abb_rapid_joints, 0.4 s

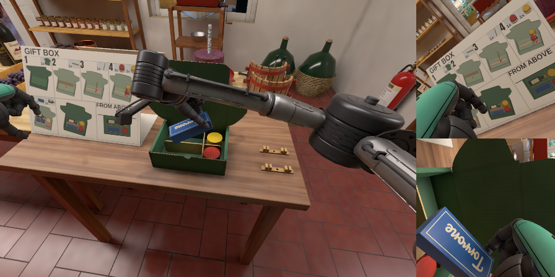R joints 87 17 -77 95 30 -114 43, 549 -78 180, -1 -61 -79, 100 4 -4, 25, tips 16 18 125, 16 72 125, 6 45 63, -10 43 56, -22 42 51. L joints 86 81 -75 110 65 -46 32, 575 341 193, 26 -3 -96, -96 11 -26, 36, tips 15 -12 124, 15 -81 125, 6 -43 74, -10 -40 66, -22 -39 59. Torso joints 229. Base. Head -10 35. Camera 149 -15 484, 72 -14 -68, -17 -98 2
T_ROB_R: MoveAbsJ [86.8,17.5,-77.0,94.6,30.5,-113.7,43.4], vmax, fine, tool0;
T_ROB_R: g_MoveTo 25.3;
T_ROB_R: Set_thumb [16.2,18.3,124.5];
T_ROB_R: Set_index [15.6,72.4,125.4];
T_ROB_R: Set_middle [6.4,44.9,62.8];
T_ROB_R: Set_ring [-10.0,43.0,55.6];
T_ROB_R: Set_little [-21.8,41.7,51.1];
T_ROB_L: MoveAbsJ [85.5,81.2,-75.0,110.2,64.6,-45.5,31.7], vmax, fine, tool0;
T_ROB_L: g_MoveTo 35.8;
T_ROB_L: Set_thumb [14.8,-11.5,124.2];
T_ROB_L: Set_index [15.0,-81.3,125.3];
T_ROB_L: Set_middle [6.3,-43.3,74.0];
T_ROB_L: Set_ring [-9.7,-40.1,66.0];
T_ROB_L: Set_little [-21.6,-39.1,59.3];
Set_torso [228.6];
Set_base [0.0,0.0,0.0];
Set_head [-10.0,35.1];

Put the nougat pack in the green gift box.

T_ROB_R: MoveAbsJ [95.6,3.9,-90.1,74.3,41.6,-114.8,59.0], vmax, fine, tool0;
T_ROB_R: g_MoveTo 10.0;
T_ROB_R: Set_thumb [19.9,56.7,111.2];
T_ROB_R: Set_index [20.0,37.2,111.3];
T_ROB_R: Set_middle [6.4,44.9,62.7];
T_ROB_R: Set_ring [-10.2,42.8,55.6];
T_ROB_R: Set_little [-21.2,40.8,51.9];
T_ROB_L: MoveAbsJ [85.5,81.2,-75.1,110.2,64.5,-45.4,31.7], vmax, fine, tool0;
T_ROB_L: g_MoveTo 36.1;
T_ROB_L: Set_thumb [14.8,-11.7,124.2];
T_ROB_L: Set_index [15.0,-81.4,125.3];
T_ROB_L: Set_middle [6.3,-43.3,73.6];
T_ROB_L: Set_ring [-9.8,-40.5,65.5];
T_ROB_L: Set_little [-21.1,-39.1,58.6];
